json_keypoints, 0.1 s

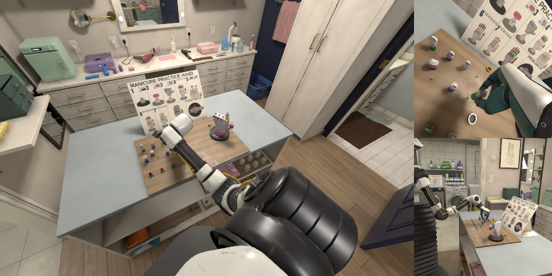R 523 -360 81, 0 0 -100, 93 -38 0, 5, tips 16 31 124, 16 59 125, 7 44 66, -10 41 58, -21 40 52. Base. Head -48 46. Camera 56 -64 677, 45 -52 -73, -74 -67 1
{"arm": {"points": [522.7, -360.3, 201.3, 511.2, -355.2, 81.3, 534.4, -364.7, 81.3], "thumb": [16.3, 31.5, 123.9], "index": [15.6, 59.4, 125.3], "middle": [6.6, 43.8, 65.6], "ring": [-9.6, 41.0, 57.8], "little": [-21.2, 40.2, 52.5]}, "base": [0.0, 0.0, 0.000], "head": [-0.836, 0.799]}

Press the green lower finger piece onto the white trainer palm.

{"arm": {"points": [512.6, -389.7, 239.7, 503.2, -384.7, 119.8, 520.4, -394.9, 119.7], "thumb": [17.8, 44.6, 119.9], "index": [17.7, 46.5, 120.9], "middle": [6.5, 43.8, 63.5], "ring": [-9.6, 41.4, 56.9], "little": [-21.0, 40.7, 51.8]}, "base": [0.1, 0.1, 0.000], "head": [-0.833, 0.799]}
